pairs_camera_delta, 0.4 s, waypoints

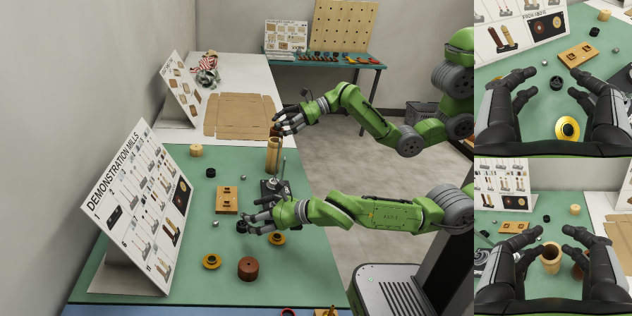R 148 -115 1134, -90 40 17, -8 -53 84, 28, tips 18 -22 147, 18 22 146, -18 22 147, -18 -22 147. L 47 156 882, -73 16 66, 56 -41 72, 51, tips 18 33 147, 18 -33 146, -18 -33 147, -18 34 146. Base. Camera 1480, 5 -85 -52

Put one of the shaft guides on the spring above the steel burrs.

R: position x=-12 y=-61 z=+52 rotation rx=-0.2 ry=-2.5 rz=+0.5 grip=-1 thumb thumb_x=+0 thumb_y=+0 thumb_z=+0 index index_x=+0 index_y=+0 index_z=+0 middle middle_x=+0 middle_y=+0 middle_z=+0 ring ring_x=+0 ring_y=+0 ring_z=+0 | L: position x=-21 y=+10 z=+35 rotation rx=-0.5 ry=+4.6 rz=+1.9 grip=+1 thumb thumb_x=+0 thumb_y=+0 thumb_z=+0 index index_x=+0 index_y=+0 index_z=+0 middle middle_x=+0 middle_y=+0 middle_z=+0 ring ring_x=+0 ring_y=+0 ring_z=+0 | base forward=+0 left=+0 turn_left=+0.0
